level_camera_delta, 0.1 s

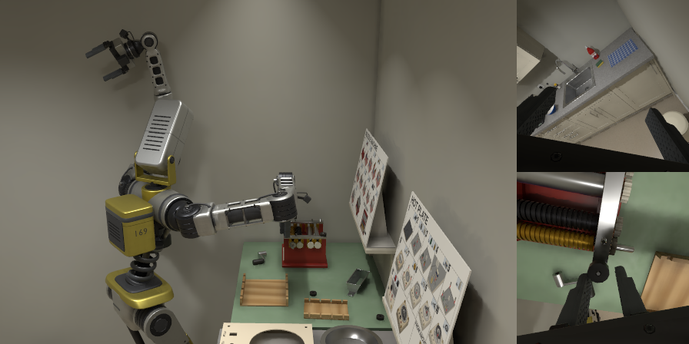R 91 803 1863, -1 100 1, 35 1 -94, 31. L -583 182 1952, -90 42 -10, 28 75 60, 110. Base. Camera 1806, 0 29 96, 100 1 0

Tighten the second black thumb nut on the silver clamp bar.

R520501508500500500499 L501500500 B500500500
